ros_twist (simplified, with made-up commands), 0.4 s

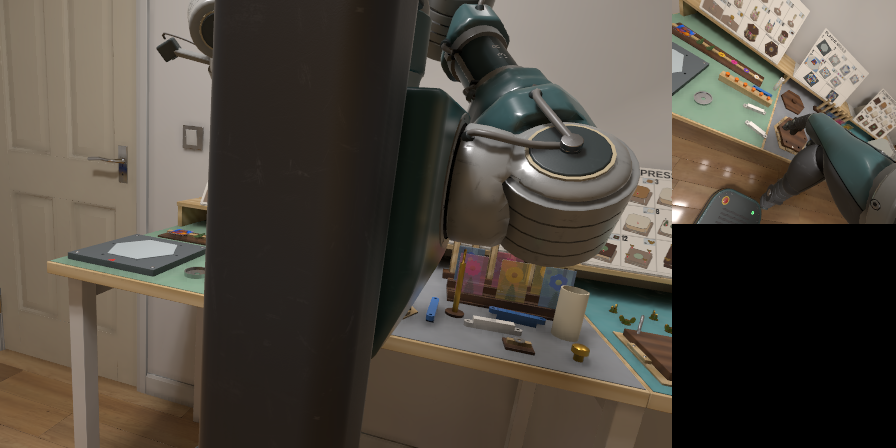R 187 252 267, 0 0 -100, 100 0 0, 96, tips 15 -12 123, 24 105 124, 6 106 125, -10 39 71, -22 39 63. Base. Camera -329 -131 334, 90 39 -20, 42 -90 10

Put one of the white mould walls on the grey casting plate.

twist: {linear: {x: 0.033, y: -0.046, z: 0.000}, angular: {x: 0.00, y: 0.00, z: 0.03}}
gripper: {position: 0.080}
thumb: {thumb_x: 0.000, thumb_y: 0.028, thumb_z: 0.003}
index: {index_x: 0.000, index_y: -0.037, index_z: 0.003}
middle: {middle_x: 0.002, middle_y: -0.031, middle_z: 0.000}
ring: {ring_x: 0.000, ring_y: 0.003, ring_z: -0.009}
little: {little_x: 0.001, little_y: 0.001, little_z: -0.004}
cmd_vel: {linear: {x: 0.000, y: 0.000}, angular: {z: 0.000}}
